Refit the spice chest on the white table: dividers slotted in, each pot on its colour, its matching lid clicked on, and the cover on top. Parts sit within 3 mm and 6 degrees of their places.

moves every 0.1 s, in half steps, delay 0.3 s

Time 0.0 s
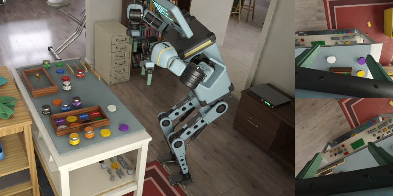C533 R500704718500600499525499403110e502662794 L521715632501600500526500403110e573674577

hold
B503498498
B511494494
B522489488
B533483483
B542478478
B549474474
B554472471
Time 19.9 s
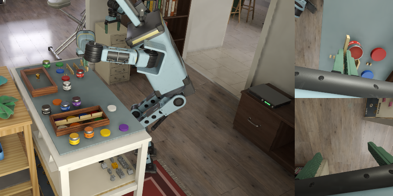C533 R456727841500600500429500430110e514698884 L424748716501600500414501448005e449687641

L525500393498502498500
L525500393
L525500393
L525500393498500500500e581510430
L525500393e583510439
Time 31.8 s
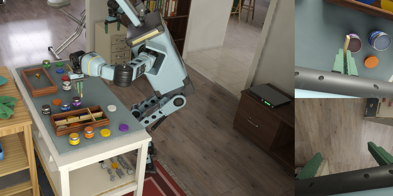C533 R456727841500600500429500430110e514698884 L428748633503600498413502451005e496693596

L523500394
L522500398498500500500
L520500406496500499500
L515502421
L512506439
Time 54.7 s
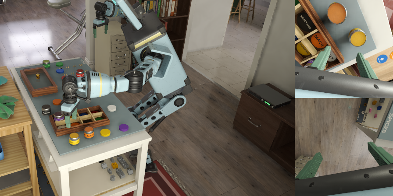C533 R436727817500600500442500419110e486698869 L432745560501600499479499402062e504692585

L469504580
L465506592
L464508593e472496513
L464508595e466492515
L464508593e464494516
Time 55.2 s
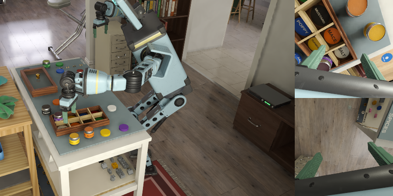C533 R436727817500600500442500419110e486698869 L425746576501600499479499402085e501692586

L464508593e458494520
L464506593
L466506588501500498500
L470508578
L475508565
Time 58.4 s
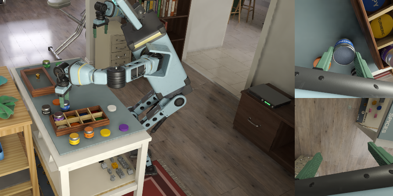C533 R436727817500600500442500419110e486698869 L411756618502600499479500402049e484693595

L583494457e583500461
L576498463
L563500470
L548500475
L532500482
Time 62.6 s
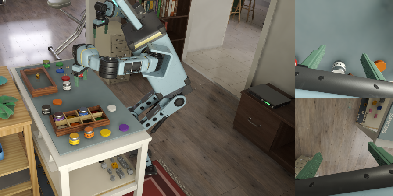C533 R436727817500600500442500419110e486698868 L423749673501600499464500407085e466687613

L476500607500506500500e457500591
L478500603502506501500
L479500595502506501500
L483502577500506500500
L487502561
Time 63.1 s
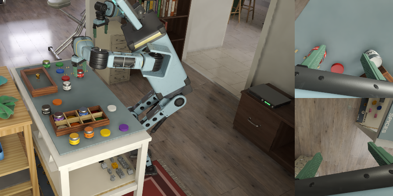C533 R436727817500600500442500419110e486698868 L416749702501600499458500409085e453687638

L491506540
L495508519501502503500
L498506506
hold
hold
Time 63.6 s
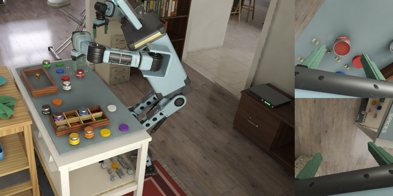C533 R436727817500600500442500419110e486698869 L413750719501600499455500411085e449689652

L500514500501500498483
L500530500e500508500
L500540500
L500540500
L500532500
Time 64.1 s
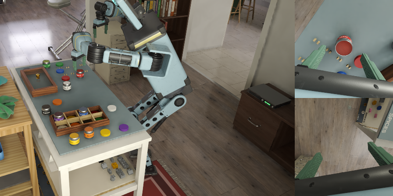C533 R436727817500600500442500419110e486698869 L413753720501600500454501411070e449690652

L500518500
L500508500
L500504500
hold
L500500500500500500477
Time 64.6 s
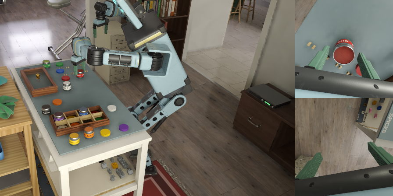C533 R436727817500600500442500419110e486698869 L413761720501600500454501411068e449694653

hold
hold
hold
hold
hold
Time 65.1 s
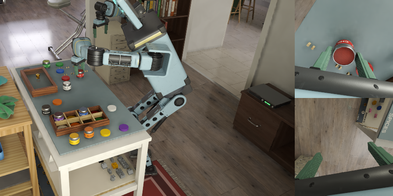C533 R436727817500600500442500419110e486698869 L413761720501600500454501411049e449694653

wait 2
L500482500
L501460498
L505432487
L513416471
Re500502500 L522428442e518454441
L531454418e527466418
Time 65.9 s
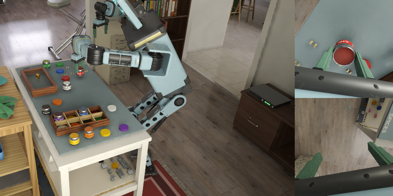C533 R436727817500600500442500419110e486698869 L413753719501600500454501411049e449690651

L536478405e534482406
L539494399e538496405
L539500399e544502408
L539502399e552502409
L539502399e560500411
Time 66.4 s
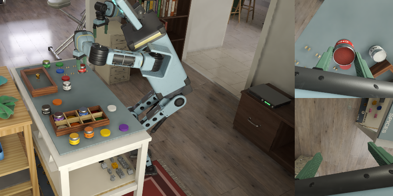C533 R436727817500600500442500419110e486698868 L421741697501600500454501411049e457683629

L539502397
L539500399
L539500399498500499500
L539500399
L539500399e586506437
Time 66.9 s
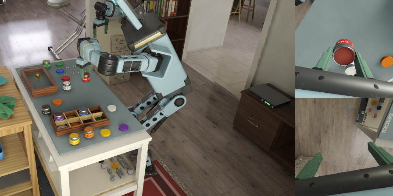C533 R436727817500600500442500419110e486698869 L432742670501600501454501411049e474685605

L539500399
L538498401
L538500401
L538500401
L536500405
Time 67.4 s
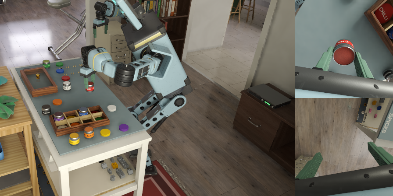C533 R436727817500600500442500419110e486698869 L443742642501600500454501411049e497688588

L534500412
L528500427
L522500442
L515500461
L509498478
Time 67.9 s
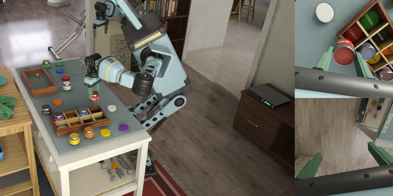C533 R436727817500600500442500419110e486698868 L452742618502600500454501411049e519694582

L504498491
hold
hold
L496516500501500503500
L493534502
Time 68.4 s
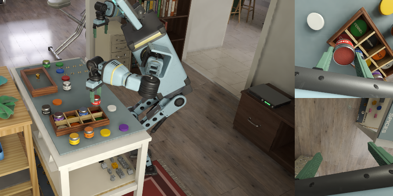C533 R436727817500600500442500419110e486698868 L454742612502600500454501411049e524695581

L495550502e500506500
L497556503e501506498
L499550502e501506498
L500540500
L500524500
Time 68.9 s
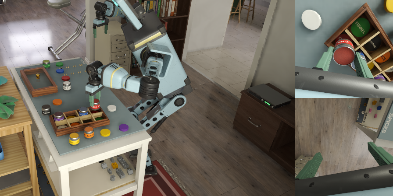C533 R436727817500600500442500419110e486698869 L453752612501600500454501411049e524696581

L500516500500500500513
L500508500
hold
hold
hold
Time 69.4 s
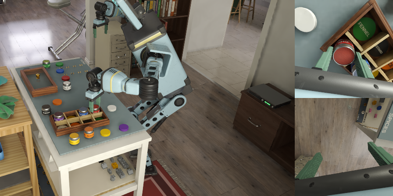C533 R436727817500600500442500419110e486698869 L453758612501600500454501411062e523698581

hold
L500482500
L499462502
L491456512
L479460526500500500523
L457476550
Re500502500 L438490573e411478520
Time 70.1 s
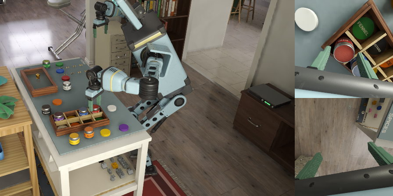C533 R436727817500600500442500419110e486698869 L453753613500600500454501411062e523696581

L430500582500500500500e399476528
L427498584
L429500584
L429500584
L429500584e409488559
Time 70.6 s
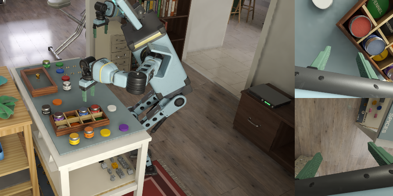C533 R436727817500600500442500419110e486698868 L439749629501600500454500411074e499691587

L429500584e414488563
L427498584e419492567
L429500584e423496573
L431498581
L437500575
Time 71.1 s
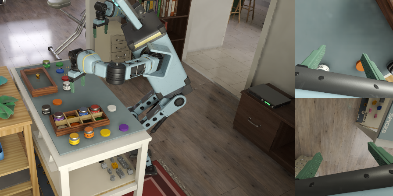C533 R436727817500600500442500419110e486698868 L419749652501600500454500411085e475689603

L446500563
L458502548
L473506531
L488508515
L496506505
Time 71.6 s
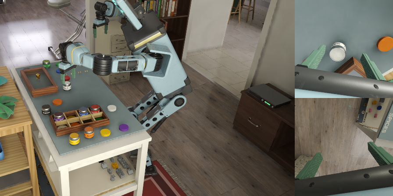C533 R436727817500600500442500419110e486698868 L402749672501600500454500411085e459690623

hold
hold
L502516501502500501483
L502532501503500499500
L503542499501500498500e497514501
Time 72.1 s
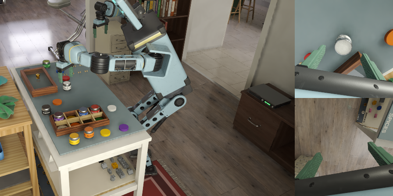C533 R436727817500600500442500419110e486698868 L400750675500600500454500411085e458691625

L500542500
L499532502
L500520500
L500508500
hold
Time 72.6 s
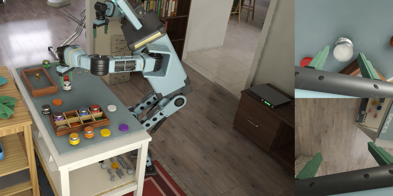C533 R436727817500600500442500419110e486698869 L400759675501600501454501411068e457695625

L500500500
L500500500500500500477
hold
hold
hold
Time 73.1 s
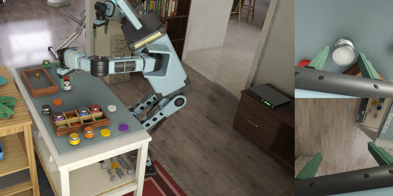C533 R436727817500600500442500419110e486698868 L400761676501600501454501411067e457695625

hold
hold
L500482500
L501460498
L503432486
L505416470
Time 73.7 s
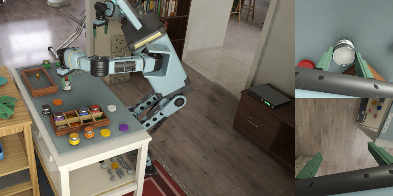C533 R436727817500600500442500419110e486698868 L400760675501600501454501411049e458695625

L509426442500498500500e528462461
L515454416e539472449
L517478399500498500500
L519494394500498500500
L517500393500496500500
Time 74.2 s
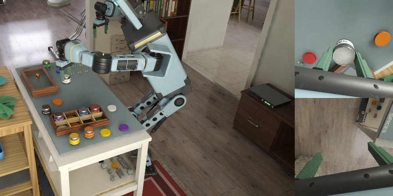C533 R436727817500600500442500419110e486698869 L402742663500600501455501411049e464686617

L517502393e546502451
L517500393
L517498395500498500500
L517500393500496500500
L517502393498496499500
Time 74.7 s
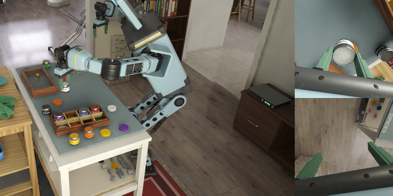C533 R436727817500600500442500419110e486698869 L407742634500600501457501410049e477688601

L517502393e540502474
L517500395500498500500e534498479
L517498393500496500500e531500482
L517498395
L517500399
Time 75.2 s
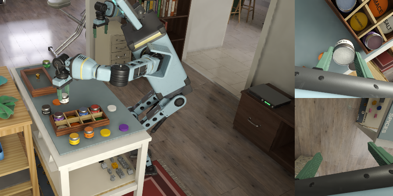C533 R436727817500600500442500419110e486698868 L412742605501600501459501409049e488689593

L516502408500498500500
L513500421
L510500440497498501500
L507500460497498501500
L503500475
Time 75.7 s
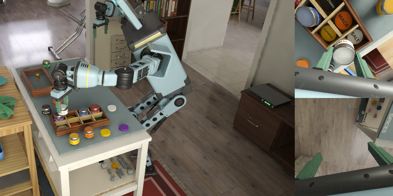C533 R436727817500600500442500419110e486698868 L416742579501600502461502408049e492691591

L500500489
hold
hold
L497514501
L493532502499500497500
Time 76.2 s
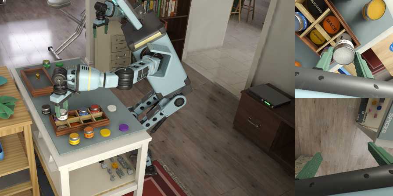C533 R436727817500600500442500419110e486698868 L417742573500600501462501408049e492692591

L493550502e490512505
L497558501e496514500
L499552502
L500540500
L500524500
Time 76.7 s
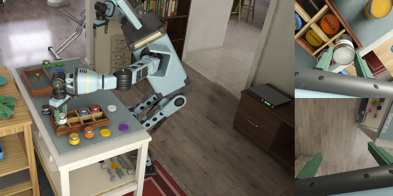C533 R436727817500600500442500419110e486698868 L416752573502600500462501408049e490694591

L500516500500500500513
L500508500
hold
hold
hold
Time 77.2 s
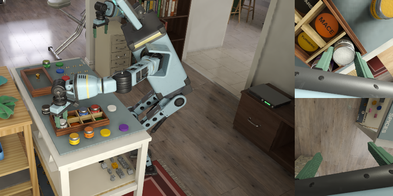C533 R436727817500600500442500419110e486698868 L416759573502600500462501408062e490697591

hold
L500482500
L503466499
L507456492500496500500
L516460480500492500523
L534474455500486500500
L553490435500480500500
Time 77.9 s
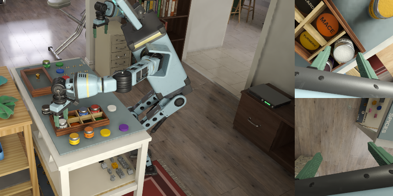C533 R436727817500600500442500419110e486698868 L417754573502600500462501407062e491695591

L558500428500478500500
L554502433500478500500e534496485
L546502442500482500500
L534500455500486500500
L523506473500490500500
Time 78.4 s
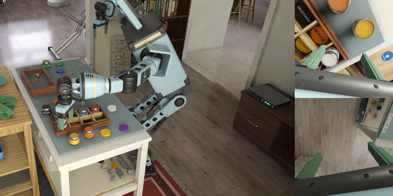C533 R436727817500600500442500419110e486698868 L428749559501600500477501403085e500694587

L511510487
L504508495498498499500
hold
hold
L503500497
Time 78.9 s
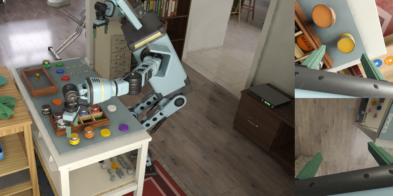C533 R436727817500600500442500419110e486698868 L435751550501600500487501401085e503695586

L508500495
L508500495
L505500498
hold
L500500500
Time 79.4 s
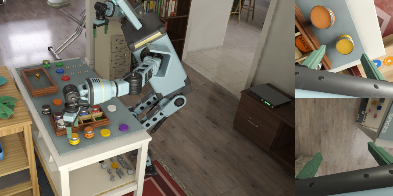C533 R436727817500600500442500419110e486698868 L436751549501600500488500401085e504695585

hold
L500500500503500499500
hold
L500500500500500500500
hold
hold
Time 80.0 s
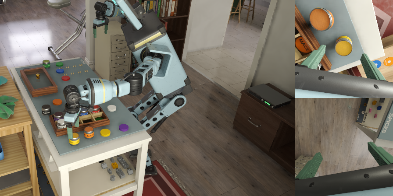C533 R436727817500600500442500419110e486698868 L437751549502600501488501401085e504695585

L500514500500500500483
L500528500
L500538500
L500540500
L500530500
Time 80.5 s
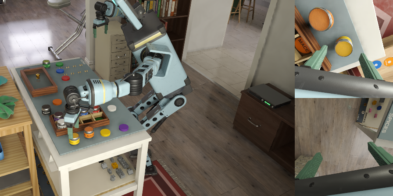C533 R436727817500600500442500419110e486698868 L437754549502600500488501401068e504696585

L500518500
L500508500
L500504500
hold
L500500500500500500477
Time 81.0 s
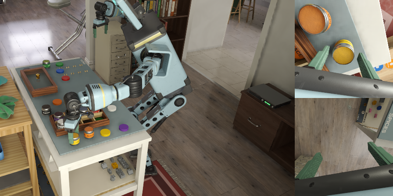C533 R436727817500600500442500419110e486698868 L437760549502600500488501401068e504699585

hold
hold
hold
hold
hold
hold
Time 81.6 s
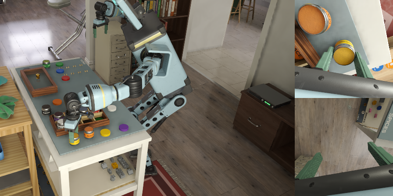C533 R436727817500600500442500419110e486698868 L437761549502600501488501401049e504699585

hold
L500484500
L499466502
L498440510
L496424522
Re499500502 L488428547e509470499
L481448572e511476500
L477472588e506486500
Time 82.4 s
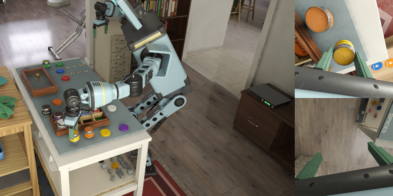C533 R436727817500600500442500419110e486698868 L437751550501600500488501401049e505695585

L475490593500500500500
L475500593
L473500593
L475500587
L478500579
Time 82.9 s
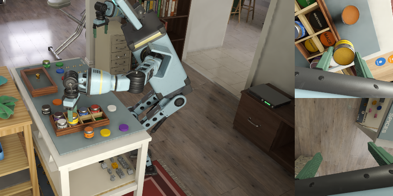C533 R436727817500600500442500419110e486698868 L431742571501600500488500401049e506692585

L484500565e482492508
L488500549e485488507
L490498532e487492506
L495500519e495500502
L496500509
